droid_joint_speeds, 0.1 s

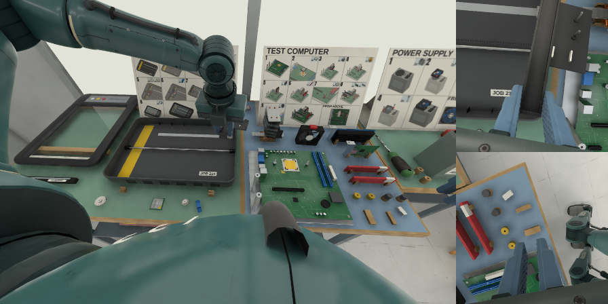R joints 103 83 -96 119 -85 96 -58, 358 -378 182, 0 0 -100, -100 -6 0, 13. L joints -65 147 65 112 94 -70 78, 446 114 165, 20 1 -98, 3 -100 0, 24. Torso joints 371. Base. Head 14 50. Camera 104 18 494, 62 15 -77, 24 -97 0

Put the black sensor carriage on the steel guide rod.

[0.00, -0.01, 0.00, 0.01, 0.00, 0.01, 0.02, 0.88, 0.00, -0.02, 0.00, 0.01, 0.00, 0.01, -0.01, 1.00, 0.000, 0.005, -0.061, -0.04, 0.00, 0.00]
